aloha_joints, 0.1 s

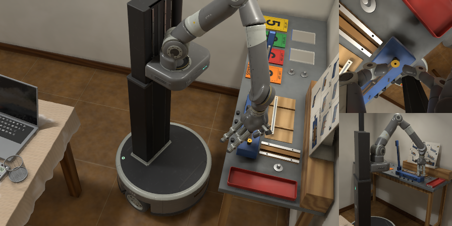R joints -30 36 -45 117 26 49 65, 529 -62 96, 0 0 -100, -47 -88 0, 28, tips 0 -27 158, 30 124 157, 0 25 160, -30 124 157. Torso joints 783. Base. Camera 921 -1196 1495, -40 54 -74, 79 61 2
[-0.518, 0.635, -0.781, 2.046, 0.453, 0.854, 1.143, 0.19, 0.000, -0.027, 0.158, 0.030, 0.124, 0.157, 0.000, 0.025, 0.160, -0.030, 0.124, 0.157, 0.783, 0.000, 0.000, 0.000]

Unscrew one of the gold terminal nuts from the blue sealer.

[-0.504, 0.648, -0.764, 2.050, 0.475, 0.835, 1.133, 0.19, 0.000, -0.027, 0.158, 0.030, 0.124, 0.157, 0.000, 0.025, 0.160, -0.030, 0.124, 0.158, 0.783, 0.000, 0.000, 0.000]
